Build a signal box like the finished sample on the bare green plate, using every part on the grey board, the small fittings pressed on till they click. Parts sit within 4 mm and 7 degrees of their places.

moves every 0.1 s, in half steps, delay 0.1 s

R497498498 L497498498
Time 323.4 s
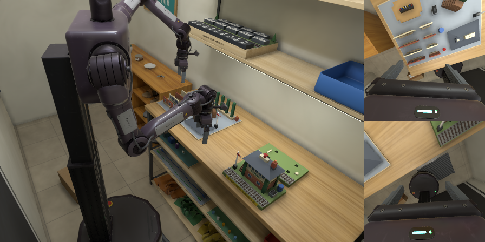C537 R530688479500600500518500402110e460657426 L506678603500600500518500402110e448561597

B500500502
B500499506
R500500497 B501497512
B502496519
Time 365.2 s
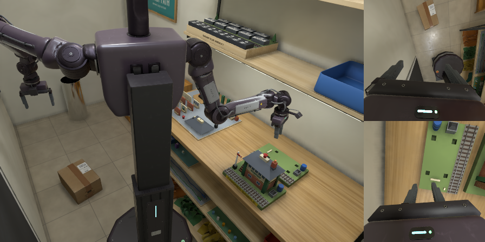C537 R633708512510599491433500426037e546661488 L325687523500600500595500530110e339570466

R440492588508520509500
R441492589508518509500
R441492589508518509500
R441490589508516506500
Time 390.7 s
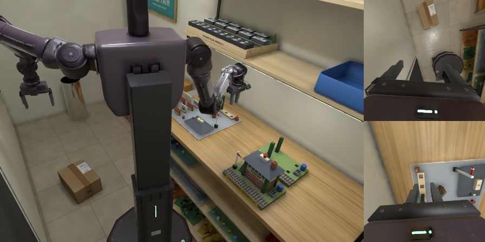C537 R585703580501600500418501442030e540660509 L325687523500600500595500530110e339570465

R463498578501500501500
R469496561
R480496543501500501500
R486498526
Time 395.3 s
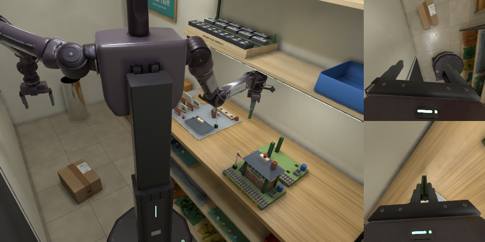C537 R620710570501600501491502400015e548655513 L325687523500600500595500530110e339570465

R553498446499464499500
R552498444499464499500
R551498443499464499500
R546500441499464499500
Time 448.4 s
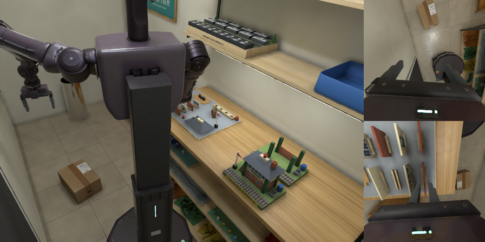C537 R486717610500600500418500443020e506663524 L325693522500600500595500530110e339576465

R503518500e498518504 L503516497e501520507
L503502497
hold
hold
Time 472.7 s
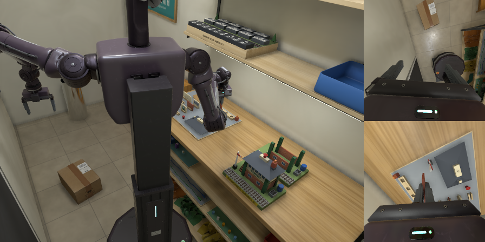C537 R570702561505599509402507482004e543671480 L325696523500600500595500530110e339578465

R590490442499534499500e496500487
R591490436500534500500e496500490
R588492433500532500500
R585490433499532499500
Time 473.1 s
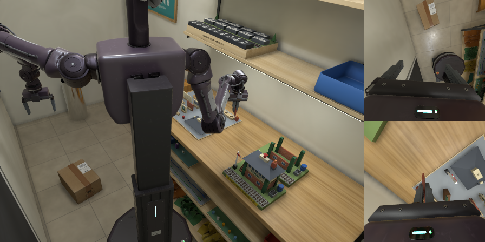C537 R590700548507599507400507507004e543671478 L325696523500600500595500530110e339578465

R584490431499532499500e504498499
R580490427500532500500e501500501
R576490423500532500500
R574490421499532499500
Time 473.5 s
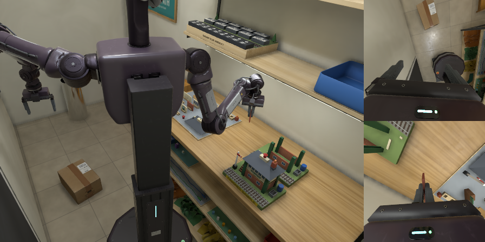C537 R608698533509600505405507532004e544670477 L325696523500600500595500530110e339578465

R573490420499532499500
R570490417501532499500
R567490414501532499500
R565490411500530500500
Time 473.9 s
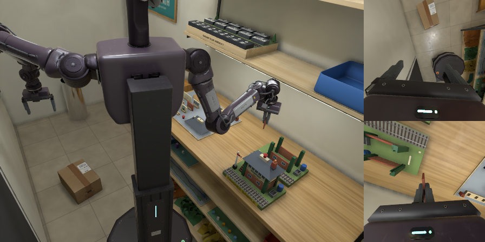C537 R624696515510599503416506554004e549668477 L325696523500600500595500530110e339578466

R562492411500530500500
R559496411500530500500
R556502408499528501500
R552506406498528504500
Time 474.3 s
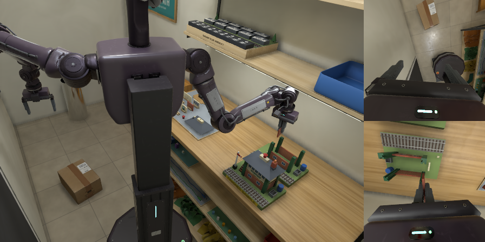C537 R637695495509600501431506572004e556664477 L325696523500600500595500530110e339578466

R546508409498522507500
R542506415500512508500
R533504432500504508500
R521504451500502506500
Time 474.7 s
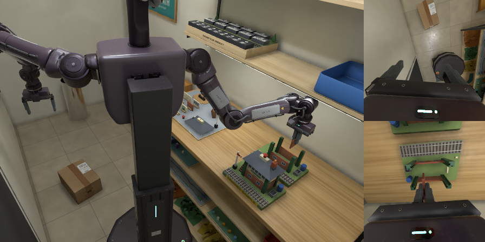C537 R647697476503600501441501581004e564658478 L326696523500600500595500530110e339578466

R514502468498500504500
R507500480
R503500489
hold
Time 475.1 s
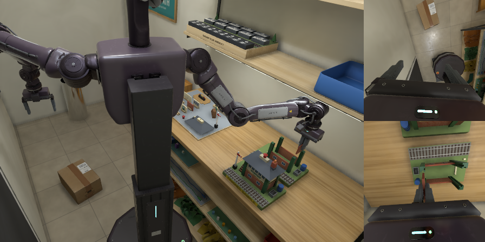C537 R650697470500600500441500581004e567656478 L325696523500600500595500530110e339578466

hold
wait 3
R497500497
hold
hold
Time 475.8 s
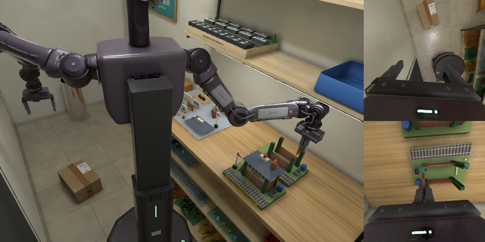C537 R650698470500600500441500581004e567656477 L325696523500600500595500530110e339578466

hold
R499502499501500501500
R499504499
R500506497501500501500
R500506497
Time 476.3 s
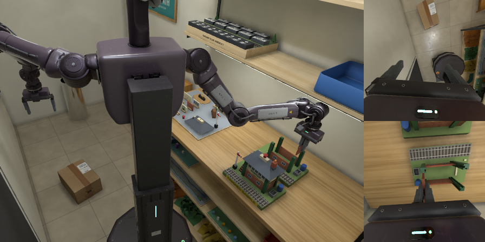C537 R650698470499600500441499581004e567656478 L325696523500600500595500530110e339578466

hold
hold
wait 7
R499502499499502501500
R499504499
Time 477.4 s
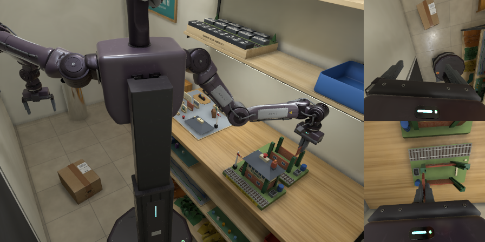C537 R650699470499600500441499581004e567656478 L325696523500600500595500530110e339578466

R499504499
R501504499
R500504497
R499504499
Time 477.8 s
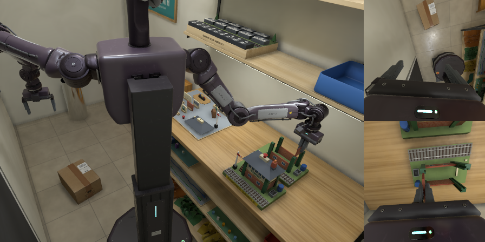C537 R650700470498600500442499581004e567656479 L325696523500600500595500530110e339578466

R499508499
R500508497
R500504497
hold
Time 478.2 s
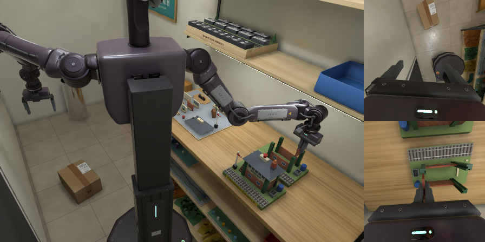C537 R650702470499600500441499581004e567656479 L325696523500600500595500530110e339578466

hold
R500512497
R500526497
R500544500
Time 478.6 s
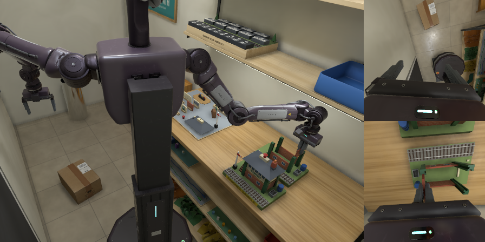C537 R650705470498600500442499581004e567657481 L325696523500600500595500530110e339578466

R500556500
R500564497
R500566497
R499556499
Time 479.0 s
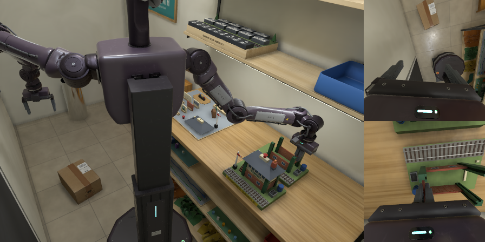C537 R650720470498600500442499581004e567657486 L325696523500600500595500530110e339578466

R499540499
R499526499
R499516499
hold
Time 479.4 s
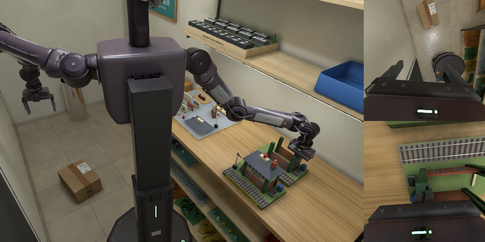C537 R650726470499600499441500581004e567656488 L326696523500600500595500530110e339578466

hold
R499502499500502500516
hold
R499502499501500501500
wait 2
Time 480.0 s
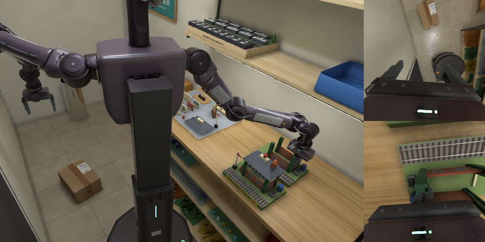C537 R649726470499600500442499581014e567656488 L325696523500600500595500530110e339578466

hold
R500494497
R500480497
R500464497
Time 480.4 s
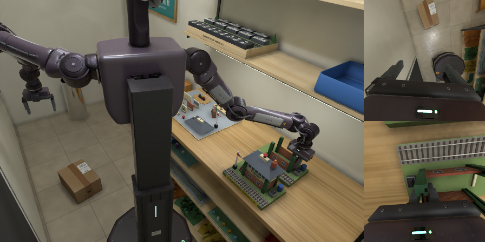C537 R649725470498600500442499581020e567656488 L325696523500600500595500530110e339578466

R496444501
R488428508500498500500
R472426523500492500500
R457434542500482500500
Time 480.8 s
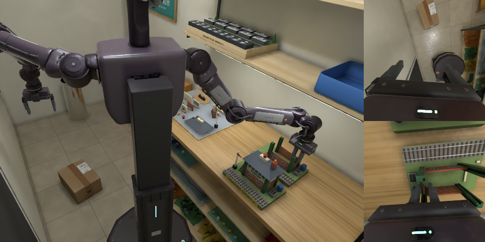C537 R647710473499600500440500580020e564659483 L326696523500600500595500530110e339578466

R446454563501472501500
R440472577501466501500
R441488584501464501500
R445498588501464501500
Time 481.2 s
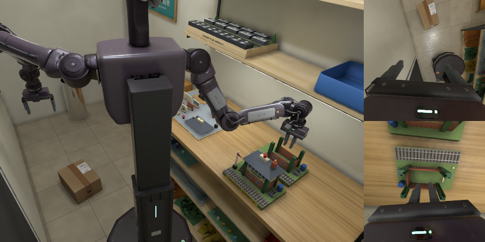C537 R634703489500600499422500563020e554665476 L325696523500600500595500530110e339578466

R451504591501464501500
R452506593501464501500
R454510591501466501500
R452514590501466501500
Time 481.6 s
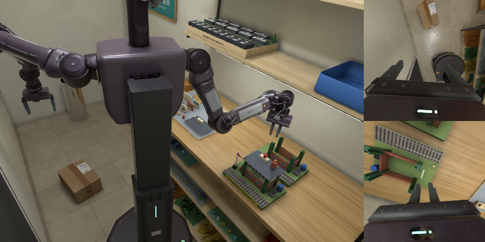C537 R625704507500600499410500543020e548669479 L325696523500600500595500530110e339578466

R452516590501466501500
R451516588500468500500
R447514587500468500500
R445514585503466500500
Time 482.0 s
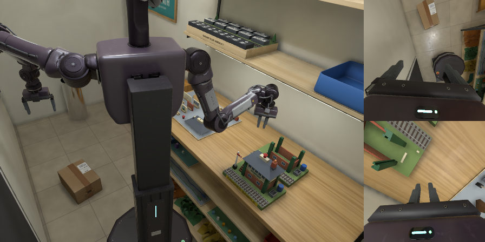C537 R614707527500600499402500519020e544671483 L325696523500600500595500530110e339578466

R441516581503466500500
R434514576501468501500
R429514573501468501500
R423516567501466499500
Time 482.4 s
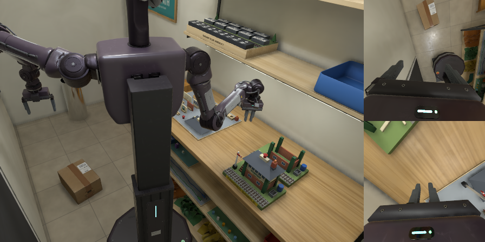C537 R598711548500600499401500490020e540672488 L325696523500600500595500530110e339578465

R418514559501468499500
R414514551501468501500
R409514543501470501500
R405514536501472501500
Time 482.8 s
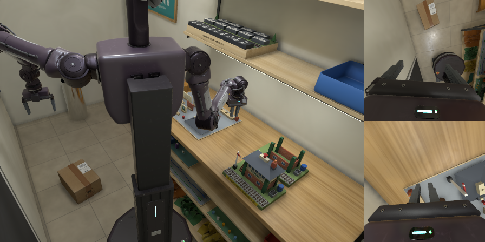C537 R581714559500600499405500468020e534674488 L325696523500600500595500530110e339578465

R404514526501472501500
R406514519501474501500
R415512510500480500500
R432510506500484500500
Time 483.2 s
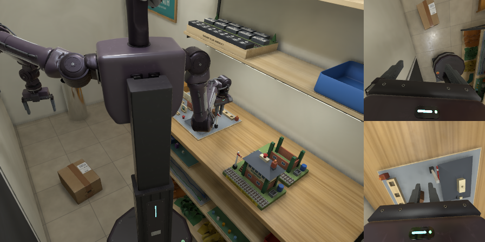C537 R557718564500600500414500449020e530675484 L325696523500600500595500530110e339578465

R453506502501488501500
R470504500501492501500
R486502499
hold
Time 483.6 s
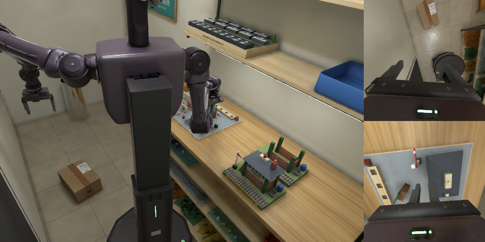C537 R550719565500600500418500443020e529675482 L325696523500600500595500530110e339578465

hold
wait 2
R504500499
hold
hold
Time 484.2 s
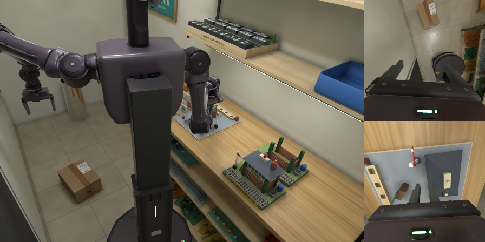C537 R550719565500600500418500443020e528675482 L325696523500600500595500530110e339578465

hold
B503501500
B510503500
B520506500
B530510500
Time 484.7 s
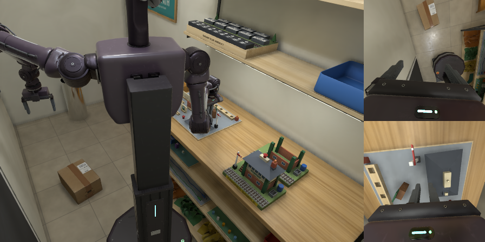C537 R548719568500600501418500443020e526675486 L323695525500600500595500530110e336578469

B538512500
B544514500
B546515500
B546515500
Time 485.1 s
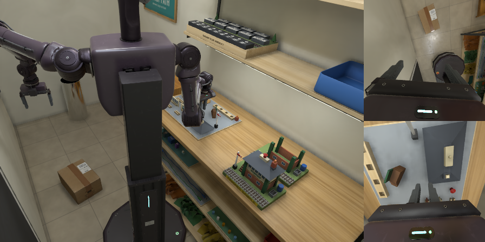C537 R536719585500600500418500443020e514675502 L311696543500600500595500530110e325578485

B543514500
B538512500
B531510500
B522507500
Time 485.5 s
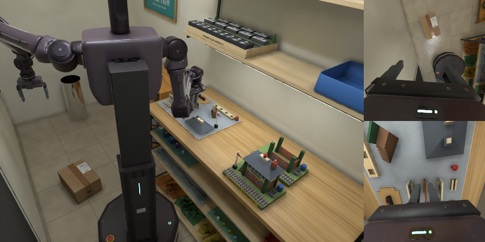C537 R526719598500600500418500443020e504675516 L301696556500600500595500530110e314578499

B512503500
hold
hold
hold
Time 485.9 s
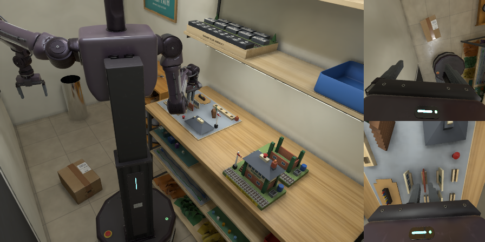C537 R524719602500600500418500443020e502675519 L299696559500600500595500530110e313578501

hold
hold
hold
hold
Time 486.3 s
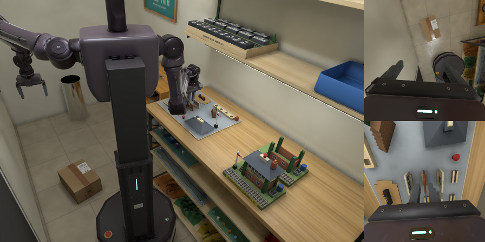C537 R524719602500600500418500443020e502675519 L299696559500600500595500530110e313578502

hold
hold
hold
R501502499
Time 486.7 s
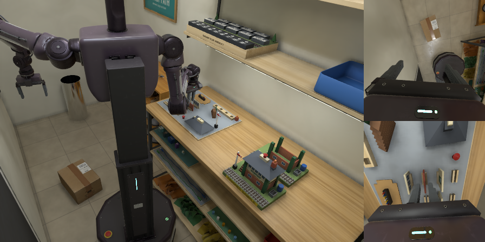C537 R524719602500600500418500443020e502675519 L299696559500600500595500530110e313578502

R501504499
R501504499
R502504496
hold
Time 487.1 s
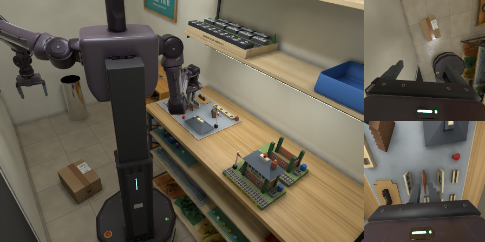C537 R524720602500600500418500443020e502675519 L299696559500600500595500530110e313578502

hold
hold
hold
R501512501
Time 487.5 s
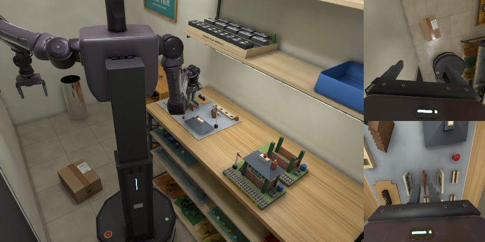C537 R524720601500600500418500443020e502675519 L299696559500600500595500530110e313578502

R501526501
R501534499
R501534499500498500500
R501526499
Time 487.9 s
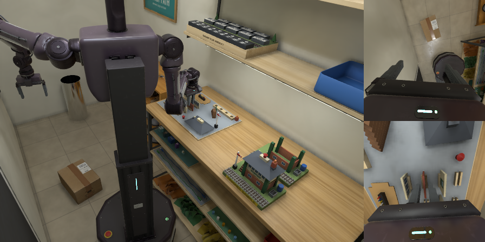C537 R524727602500600500418500443020e497676520 L299696559500600500595500530110e313578502

R501514499
R501506499
hold
hold
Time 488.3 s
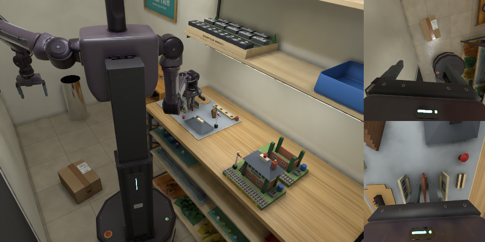C537 R524729602500600500418500442020e495676520 L299696559500600500595500530110e313578502

R503500497500500500480
hold
hold
hold
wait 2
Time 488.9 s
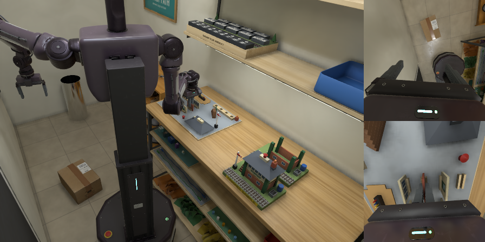C537 R524729602500600500418500442004e495676520 L299696559500600500595500530110e313578502

R501496499
R501482499
R507468493500504500500
R525462480500512500500
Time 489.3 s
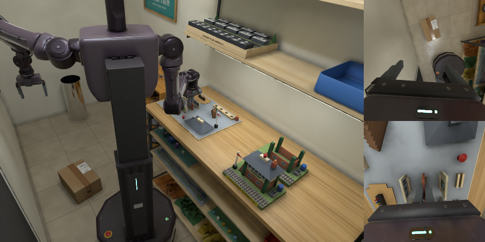C537 R524725601501600500417500444004e498675519 L299696559500600500595500530110e313578502

R543462464501520501500
R562460449503528500500
R573460438501534499500
R578460434501534499500
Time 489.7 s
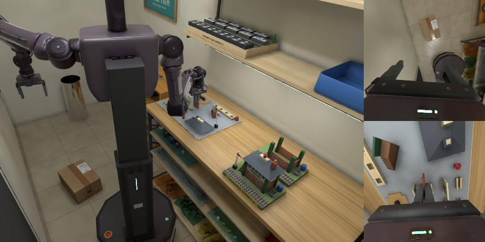C537 R539715589501600502407502464004e502674513 L299696559500600500595500530110e313578502

R579460435501534499500
R579462436500532500500
R581464434499532499500
R582470433500532497500
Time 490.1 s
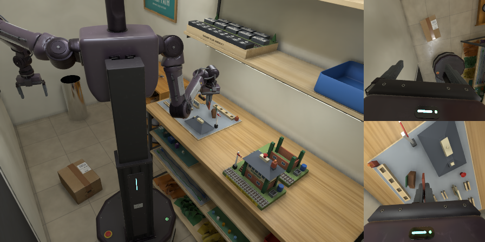C537 R554708577502600502401502486004e506673508 L299696559500600500595500530110e313578502

R584480431500532497500
R582488430500532497500
R584492429500532497500
R584492429500532500500
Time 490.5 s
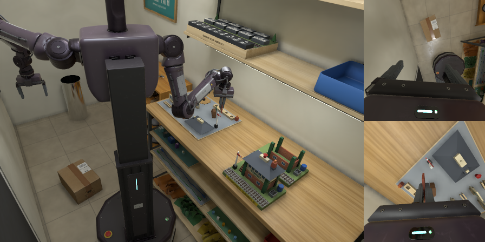C537 R573704561504600502401504511004e509672508 L299696559500600500595500530110e313578502

R582492427500532500500
R581492426500532497500
R583492424500532497500
R581492423499532499500
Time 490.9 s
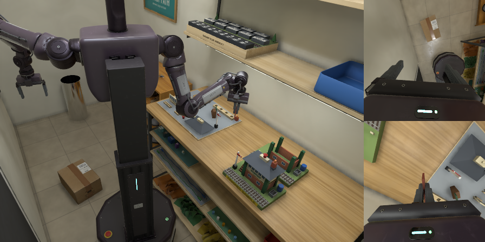C537 R591702545505600502406504535004e515670510 L299696559500600500595500530110e313578502

R578490423499532499500
R576490420500532497500
R574492418500530497500
R573492417499530499500
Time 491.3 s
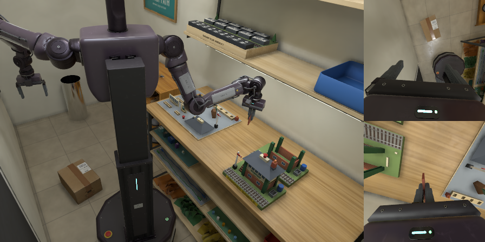C537 R610701526505600501419504559004e525667513 L299696559500600500595500530110e313578502

R572490415499532499500
R569490412499532499500
R566490412500532500500
R557490418500526503500
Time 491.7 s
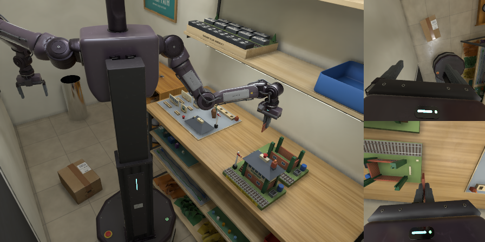C537 R623699509505600500434503575004e538658515 L299696559500600500595500530110e313578503

R547492427500520506500
R535494443500510506500
R524494459
R514496474499500501500
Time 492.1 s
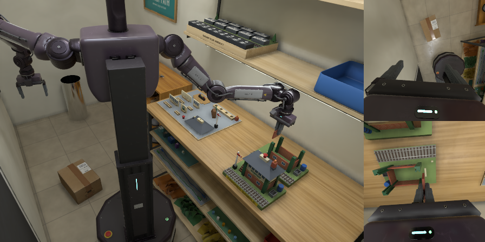C537 R631698497501600501441500581004e548648516 L300696559500600500595500530110e313578503

R508498485
R503498492
hold
hold
